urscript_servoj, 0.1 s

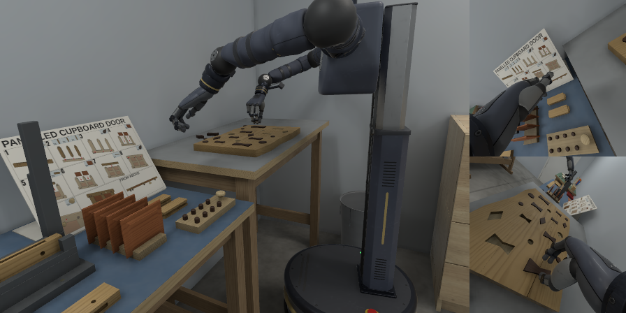R joints 71 74 -93 110 113 -43 -58, 431 -251 902, 2 7 -100, 24 97 7, 26, tips 15 26 124, 24 67 125, 7 68 125, -10 41 59, -22 40 54. L joints 52 88 -63 122 58 -52 44, 467 385 973, 0 0 -100, -100 0 0, 0, tips 64 -96 80, 23 -81 105, 5 -84 111, -13 -78 106, -32 -69 91. Torso joints 726. Base. Camera 92 1173 1133, 30 -91 -27, -95 -30 -5
servoj([1.2327, 1.2919, -1.6179, 1.9257, 1.9696, -0.7476, -1.0076]) # right
rq_move(185) # right
set_thumb([0.015, 0.026, 0.124]) # right
set_index([0.024, 0.067, 0.125]) # right
set_middle([0.007, 0.068, 0.125]) # right
set_ring([-0.010, 0.041, 0.059]) # right
set_little([-0.022, 0.040, 0.054]) # right
servoj([0.9147, 1.5423, -1.1046, 2.1321, 1.0104, -0.9109, 0.7753]) # left
rq_move(255) # left
set_thumb([0.064, -0.096, 0.080]) # left
set_index([0.023, -0.081, 0.105]) # left
set_middle([0.005, -0.084, 0.111]) # left
set_ring([-0.013, -0.078, 0.106]) # left
set_little([-0.032, -0.069, 0.091]) # left
set_torso([0.726])
set_base([0.000, 0.000, 0.0000])

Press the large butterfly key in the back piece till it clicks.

servoj([1.2327, 1.2920, -1.6181, 1.9249, 1.9714, -0.7483, -1.0093]) # right
rq_move(182) # right
set_thumb([0.015, 0.025, 0.124]) # right
set_index([0.024, 0.068, 0.125]) # right
set_ring([-0.010, 0.040, 0.064]) # right
set_little([-0.022, 0.040, 0.056]) # right
servoj([0.9144, 1.5428, -1.1047, 2.1322, 1.0105, -0.9101, 0.7753]) # left
set_thumb([0.064, -0.097, 0.079]) # left
set_middle([0.004, -0.084, 0.111]) # left
set_little([-0.032, -0.069, 0.092]) # left
set_base([0.000, 0.000, 0.0001])
